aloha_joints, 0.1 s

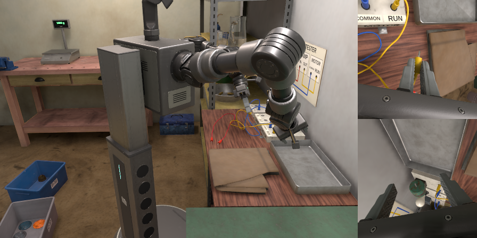R joints 32 115 -87 133 13 -10 31, 341 -527 155, 73 12 -67, -61 55 -57, 77. L joints 90 -15 -94 79 -54 6 -51, 410 -250 158, -14 -52 -84, -81 -43 40, 11. Torso joints 755. Base. Camera -604 -981 672, 57 71 -41, 77 -63 -3
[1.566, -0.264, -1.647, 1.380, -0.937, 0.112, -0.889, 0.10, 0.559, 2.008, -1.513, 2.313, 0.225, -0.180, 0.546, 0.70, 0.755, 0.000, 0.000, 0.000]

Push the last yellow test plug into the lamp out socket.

[1.561, -0.251, -1.566, 1.332, -1.023, 0.050, -0.567, 0.00, 0.559, 2.008, -1.512, 2.314, 0.224, -0.181, 0.546, 0.70, 0.755, 0.000, 0.000, 0.000]
